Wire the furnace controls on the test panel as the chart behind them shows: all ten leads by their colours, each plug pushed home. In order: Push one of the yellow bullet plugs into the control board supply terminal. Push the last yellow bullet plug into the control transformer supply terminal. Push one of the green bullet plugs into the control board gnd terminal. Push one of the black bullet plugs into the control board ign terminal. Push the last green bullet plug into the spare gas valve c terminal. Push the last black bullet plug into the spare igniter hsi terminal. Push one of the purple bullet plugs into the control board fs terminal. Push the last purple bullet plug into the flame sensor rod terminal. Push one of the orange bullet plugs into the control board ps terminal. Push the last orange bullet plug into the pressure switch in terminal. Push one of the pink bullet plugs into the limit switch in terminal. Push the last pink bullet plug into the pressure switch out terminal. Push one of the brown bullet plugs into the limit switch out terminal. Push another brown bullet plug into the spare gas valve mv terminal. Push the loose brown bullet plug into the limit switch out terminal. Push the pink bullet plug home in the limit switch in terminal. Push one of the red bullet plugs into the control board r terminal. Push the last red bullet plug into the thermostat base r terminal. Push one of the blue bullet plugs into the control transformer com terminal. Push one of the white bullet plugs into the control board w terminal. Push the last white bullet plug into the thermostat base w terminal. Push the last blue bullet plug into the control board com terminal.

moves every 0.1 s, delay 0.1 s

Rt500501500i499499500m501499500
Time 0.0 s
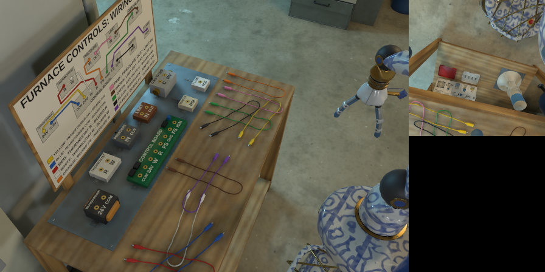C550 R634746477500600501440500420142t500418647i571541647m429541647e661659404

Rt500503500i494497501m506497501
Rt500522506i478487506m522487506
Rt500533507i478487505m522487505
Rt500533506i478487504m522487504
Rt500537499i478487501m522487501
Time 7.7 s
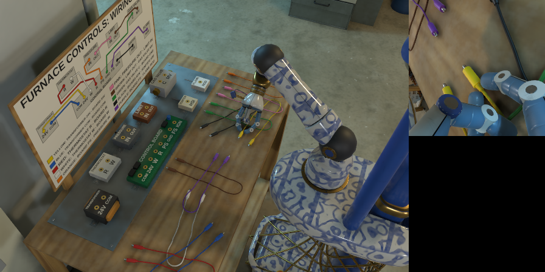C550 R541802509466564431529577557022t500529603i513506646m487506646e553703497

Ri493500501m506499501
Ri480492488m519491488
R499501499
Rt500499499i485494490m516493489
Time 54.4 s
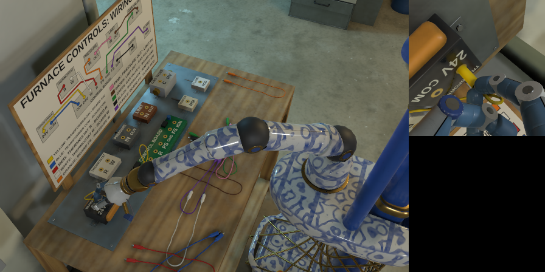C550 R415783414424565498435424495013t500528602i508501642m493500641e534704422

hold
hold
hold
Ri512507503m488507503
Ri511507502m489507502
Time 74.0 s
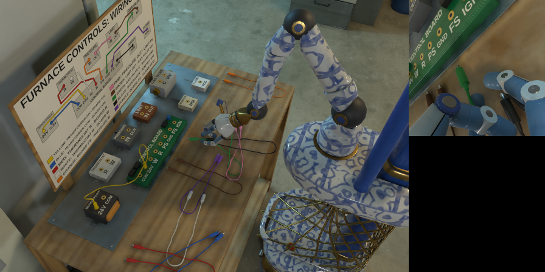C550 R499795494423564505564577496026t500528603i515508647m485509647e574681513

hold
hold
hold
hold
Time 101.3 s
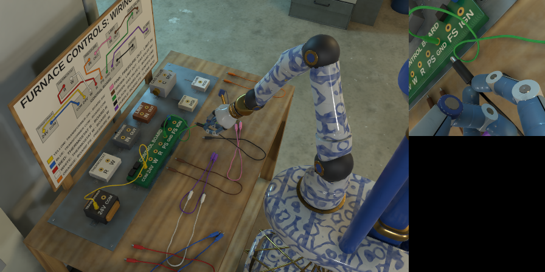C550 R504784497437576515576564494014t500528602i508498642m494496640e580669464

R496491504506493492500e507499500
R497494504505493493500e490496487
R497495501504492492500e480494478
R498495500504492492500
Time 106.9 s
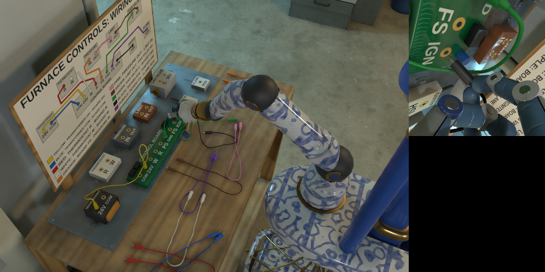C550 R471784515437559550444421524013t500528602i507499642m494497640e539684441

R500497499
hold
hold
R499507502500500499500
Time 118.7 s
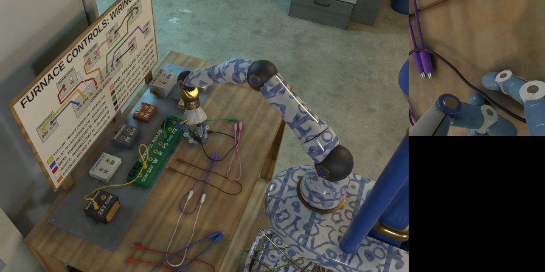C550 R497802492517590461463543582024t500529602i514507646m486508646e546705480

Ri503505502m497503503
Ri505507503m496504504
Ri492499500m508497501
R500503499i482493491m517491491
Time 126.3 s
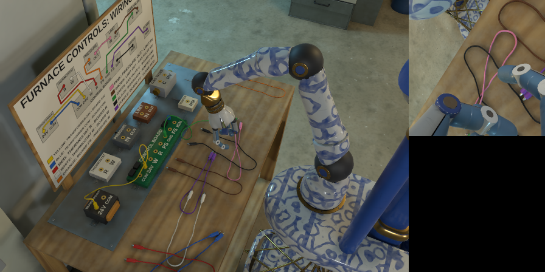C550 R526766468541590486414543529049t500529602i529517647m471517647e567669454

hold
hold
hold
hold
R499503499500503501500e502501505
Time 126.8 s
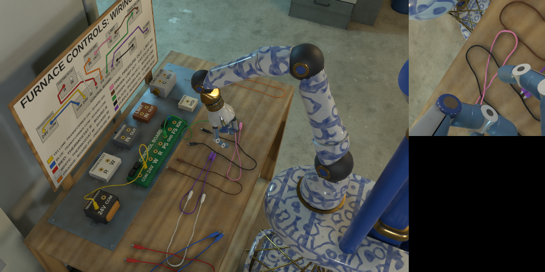C550 R527765468541590486415543529049t500529602i529517647m471517647e568669454

R497511498500509503500e503502510
R494521498500517506500e504504515
R490530496500527508500e507507520
R486536495499537510500e511509527
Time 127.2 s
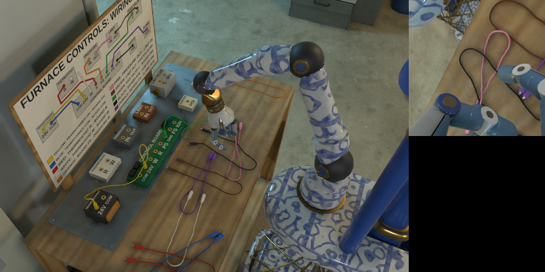C550 R525770468535592481417540540049t500529602i529517647m471517647e569670458

R482537494497546511500e517511532
R478534495495555512500e524512535
R474526499492562511500e532514536
R473516506488567510500e539515535
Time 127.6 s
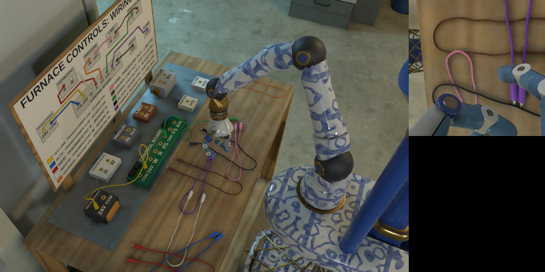C550 R516785465504593465454533582049t500529602i529517647m471517647e574675471

R474505514484570510500e546516533
R478495522481569510500e551516528
R484488530479566510500e552517523
R491484534479559510500e550517517
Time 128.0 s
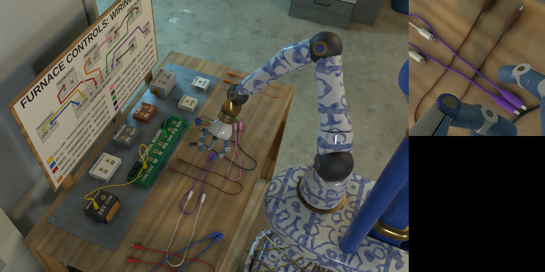C550 R504788470455583466536551578049t500529603i529517647m471517647e591681484

R497482535480551510500e546515512
R502484531483541509500
R505488524487530507500
R504492515492519505500
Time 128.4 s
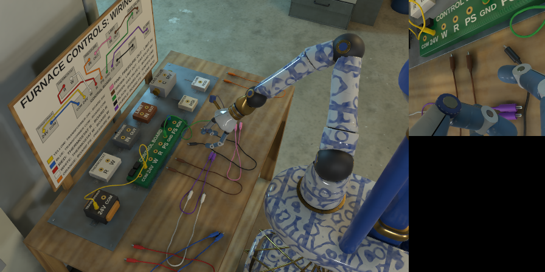C550 R501781485427568490566573518049t500529602i529517647m471517647e609686489

hold
R500499501500502501500
hold
R500500500500500500500
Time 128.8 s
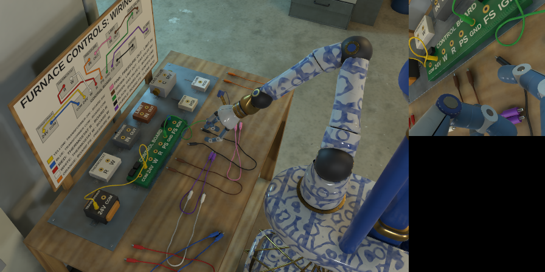C550 R502779489424564498564576502049t500529603i529517647m471517647e615689490

hold
R500507500
R500516500
R500524500
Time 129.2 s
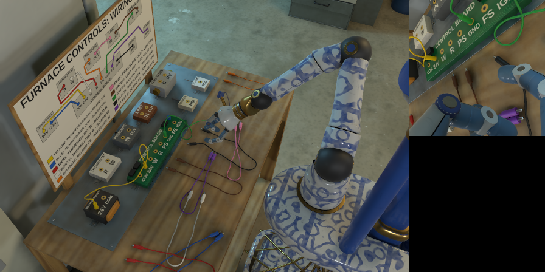C550 R502781489424564498564577502049t500529602i529517647m471517647e615690491

R501529500
R501526499
R500520500
R500511500
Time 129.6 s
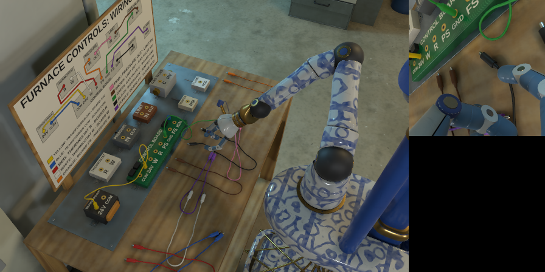C550 R502792489423564498564577502049t500529602i529517647m471517647e614701498

hold
hold
R500500500
Ri495497500m505497500
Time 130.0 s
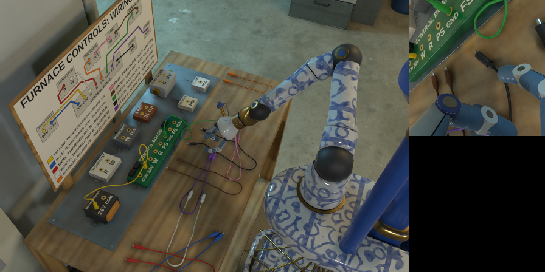C550 R502794489423564498564577502049t500529602i529517647m471517647e614704500

Ri490494502m510494502
Ri490494501m510494501
Ri488493500m511493500
Ri491495499m509495499
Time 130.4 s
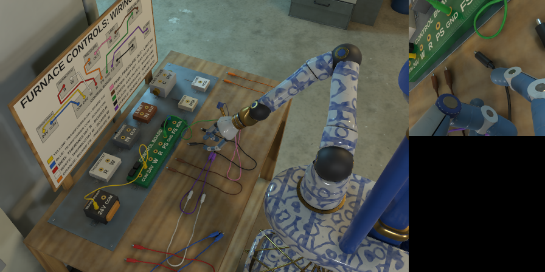C550 R502794489424564498564577502036t500529602i521512648m479512648e614704500

Ri494496499
Ri497498499
hold
hold
hold
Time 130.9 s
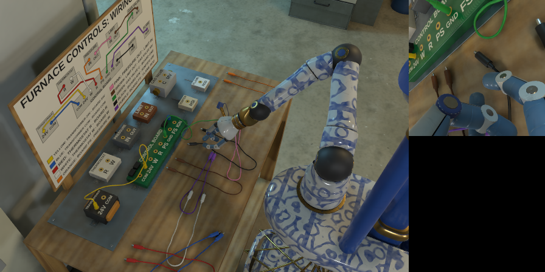C550 R502794489424564498564577502025t500529603i514508647m486508647e614704500

R495504503500499500500
R489509507500498500500
R486514509500496500500
R488516508500496500500
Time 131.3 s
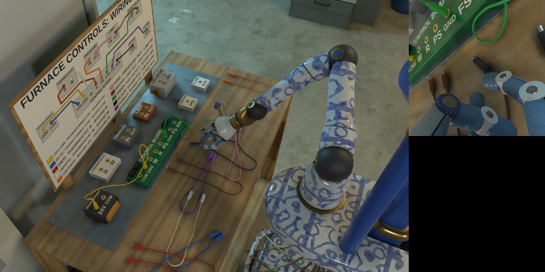C550 R499796491424564496564577503025t500529602i514508647m486508647e612705501

R492516505
R496512503500499500500
R499506501
Ri500504501m500504500
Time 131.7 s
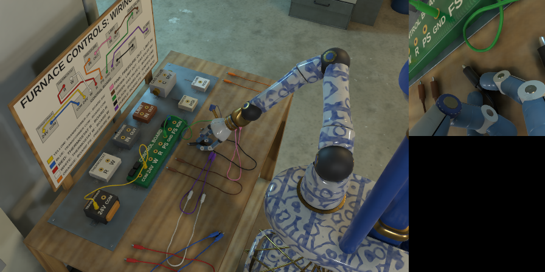C550 R496802493424564493564577505022t500529602i513505645m486505646e608711504

Ri501508503m501508501
Ri502511504m501511502
Ri491502500m512502498
Rt500500499i479494488m521495488
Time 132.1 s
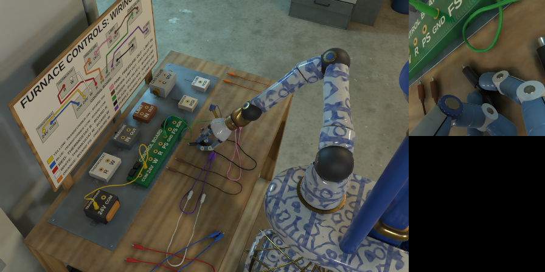C550 R496802493424564494564577505022t500529603i512505646m486505646e608711504

hold
Ri485497490m512497492
Ri486501492m511500494
Rt500500501i487502494
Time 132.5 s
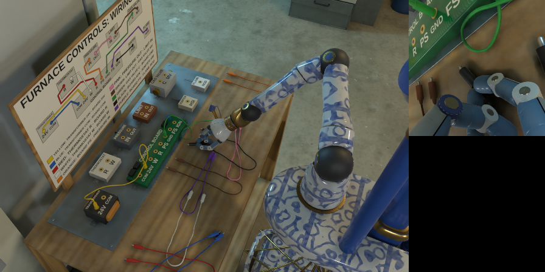C550 R496803493424564494564577505014t500529601i507501643m492502643e608712504

Ri488502494
hold
hold
hold
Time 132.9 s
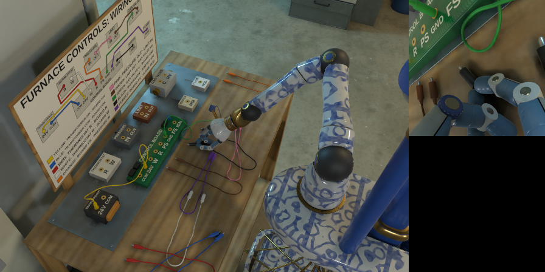C550 R496802493424564494564577505014t500529603i507502643m492503643e608712504

hold
R500493500
R499484501
R495475504502502498500
R491470507503503497500
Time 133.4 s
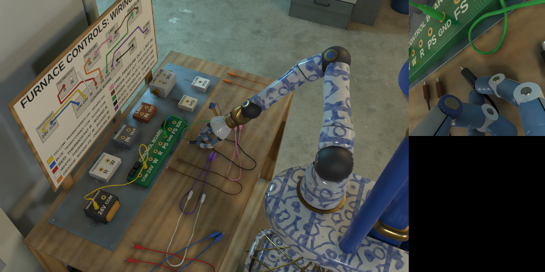C550 R496798493424565494564576505014t500529602i507503643m492504643e608709503

R488471510503504496500
R487475511503503497500
R490485508502502498500
hold
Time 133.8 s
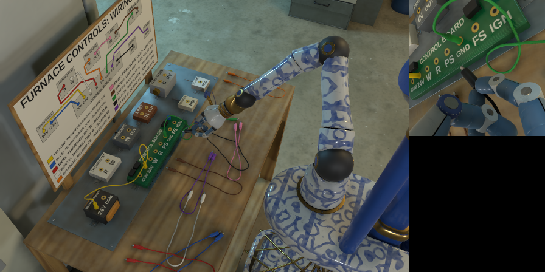C550 R491787497427568500568573505014t500529603i507503643m492504643e600692494

hold
hold
hold
hold
Ri485493489m516491488
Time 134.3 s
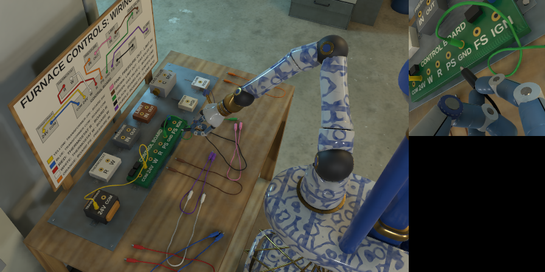C550 R490786498427569501569573505014t500529602i507503643m492504643e598691493

Ri484492488
hold
Ri485498491m515497490
Ri485500492m515499491
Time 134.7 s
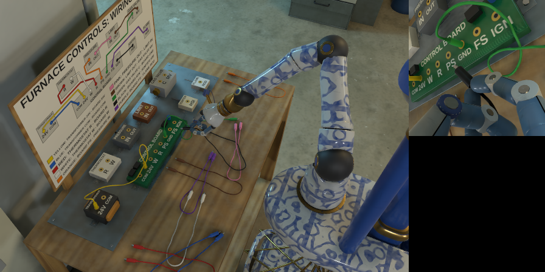C550 R490786498427569501569573505014t500529602i507497641m492499641e598691493

hold
Rt500500499
hold
hold
R499491501507495500500
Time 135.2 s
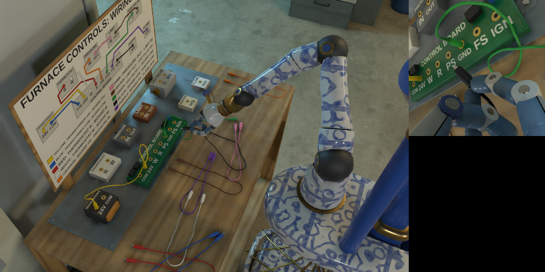C550 R490786498427569501569573505014t500529602i507497641m492499641e598691493

R497483502514490500500
R496481503522485499500
R495483503527481499500
R495483504531478498500
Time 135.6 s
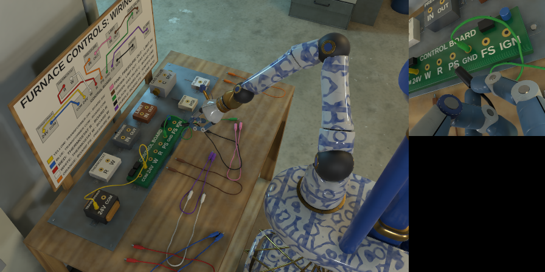C550 R489780499427568505566567534013t500529602i507498641m492499641e597686489

R494483505534477497500
R493484505535477496500
R492486506535477495500
R491487508535477494500
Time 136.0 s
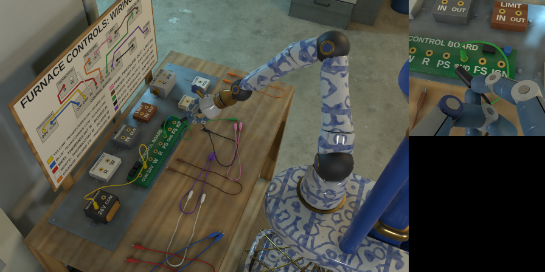C550 R486773501427567515548534581013t500529602i507498641m492499641e593678481

R489489509535477492500
R487493510534477491500
R487496511534478491500
R487500512534478490500
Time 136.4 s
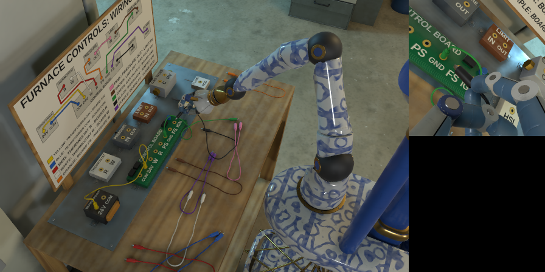C550 R481769505428565524517483597013t500529602i507498641m492499641e585673473

R487503511535478489500
R488508509534479487500
R490510508533479487500
R492512507531481487500
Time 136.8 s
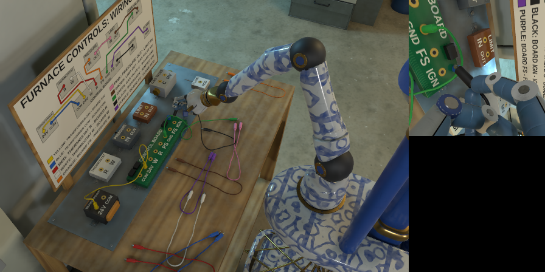C550 R476771510429563533480438576013t500529602i507498641m492499641e572673466

R493514506528484488500
R493516505522487490500
R494518505516491492500
R495519505509496495500
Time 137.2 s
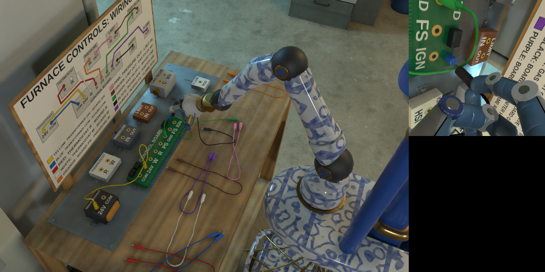C550 R473778512431560540454421541013t500529602i507498641m492499641e560676460

R496516503503499498500
R498509502
R500503500
hold
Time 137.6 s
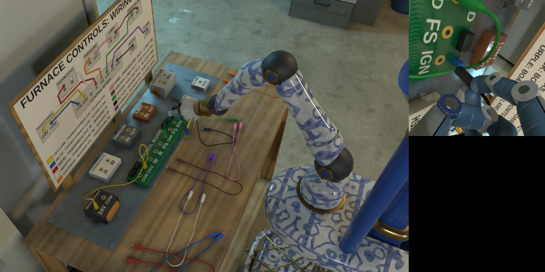C550 R471783514431560541451420535013t500529602i507498641m493499641e554680460

hold
hold
R502506501500500498500
R504511502500500496500
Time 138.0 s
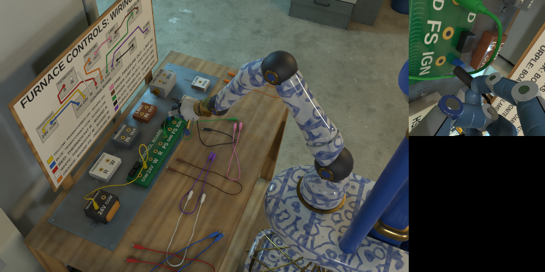C550 R471783514432560541451420536013t500529602i507498641m493499641e553680460

R503511503
R501507503
R500506503
R500506501
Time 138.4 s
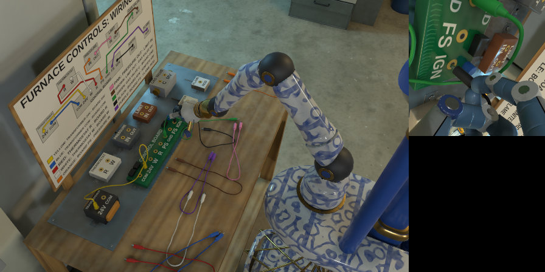C550 R472788515434563541448422536013t500529602i507498641m493499641e552682461

R501507499
R503509498
R503512499t500500501
R503514500i485494490m514493490
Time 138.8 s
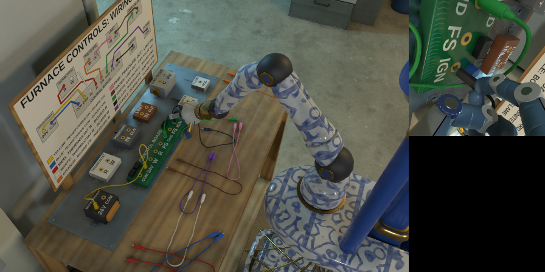C550 R473789514433562541449421535014t500529602i507504643m493505642e551683462

R503514498t500500499i486491490m514490490e494506500
R504513496i485491490m514490490e494505498
R503512497e496504500
R501510500e497504502
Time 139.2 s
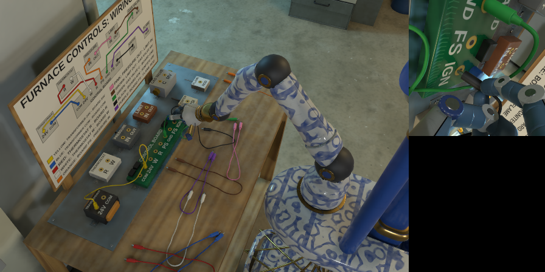C550 R473791514432561542450421535020t500529601i508510645m493511643e549684462

R500505502e499502502
R500501501
R499498500
R499497500
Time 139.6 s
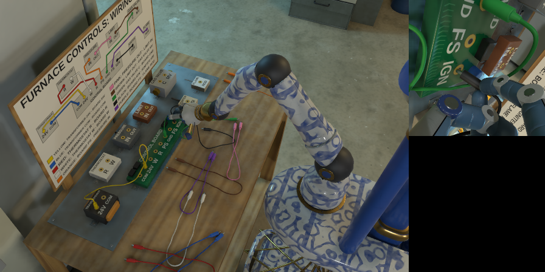C550 R473790515433562541449421535017t500529601i508507644m493507643e549684462

R500498500
hold
hold
hold
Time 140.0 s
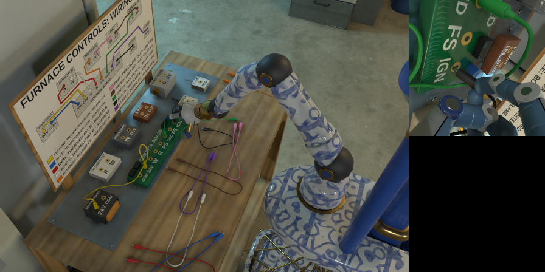C550 R472789515433562541449422535014t500529601i507503643m492503642e550683461

R503505499
R507508499
R507511499t500500501
R505513499i485492490m514492490
R503513498i486489490m515490489
